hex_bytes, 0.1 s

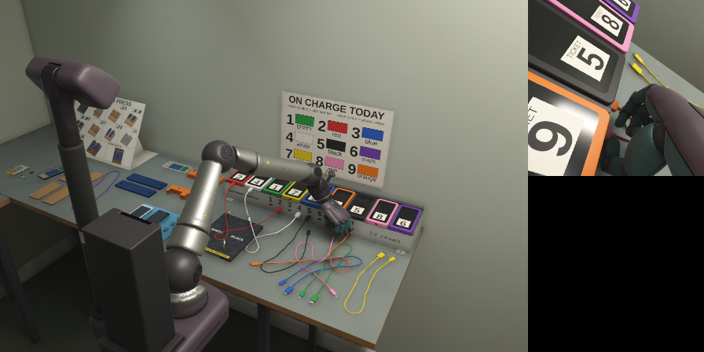R 258 959 1290, -1 100 5, 81 4 -59, 8, tips 18 30 106, 18 62 108, 6 43 74, -10 41 65, -21 39 60. Base. Camera 1802, 0 49 87, 100 0 0

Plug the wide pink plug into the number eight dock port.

800800800800800800EFD800800800800800800800800800800800800800800800800800800
